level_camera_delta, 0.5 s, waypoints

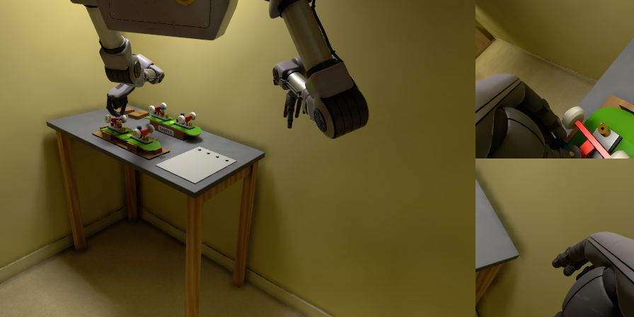R 209 343 1076, 0 100 0, 10 0 100, 96, tips 15 -12 123, 26 105 124, 5 106 125, -16 106 122, -40 102 103. L -468 450 1314, 0 100 0, 81 0 59, 10, tips 15 -34 124, 21 -58 125, 5 -59 126, -12 -43 56, -28 -40 51. Base. Camera 1348, 4 43 90, 100 -8 0

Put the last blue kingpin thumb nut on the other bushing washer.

R500500500t500500500i500500500 L501508501500500500490t502483494i499508497m500509496r500500500l500500500 B500500500
